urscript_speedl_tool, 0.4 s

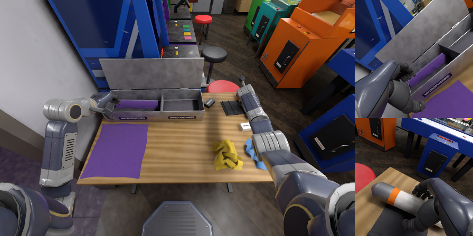R 431 632 600, -5 94 35, 99 0 14, 66, tips 15 6 124, 21 87 125, 4 87 125, -13 88 121, -28 89 109. L -285 465 409, 3 97 24, -12 24 -96, 64, tips 15 -8 124, 21 -86 125, 4 -87 125, -12 -87 121, -28 -89 109. Base. Head 0 52. Camera 659, 0 79 61, 100 0 0

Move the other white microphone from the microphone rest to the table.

speedl(in_tool([0.000, -0.001, 0.000, 0.00, 0.00, 0.00]), a=5) # right
rq_move(104) # right
set_thumb([0.000, 0.013, 0.000]) # right
set_index([-0.001, -0.012, 0.000]) # right
set_middle([0.000, -0.014, 0.000]) # right
set_ring([0.000, -0.013, 0.000]) # right
set_little([0.000, -0.015, 0.000]) # right
speedl(in_tool([0.000, 0.000, 0.000, 0.00, 0.00, 0.00]), a=5) # left
rq_move(86) # left
set_thumb([0.000, 0.000, 0.000]) # left
set_index([0.000, 0.000, 0.000]) # left
set_middle([0.000, 0.000, 0.000]) # left
set_ring([0.000, 0.000, 0.000]) # left
set_little([0.000, 0.000, 0.000]) # left
set_base([0.000, 0.000, 0.000])
set_head([0.00, 0.00])
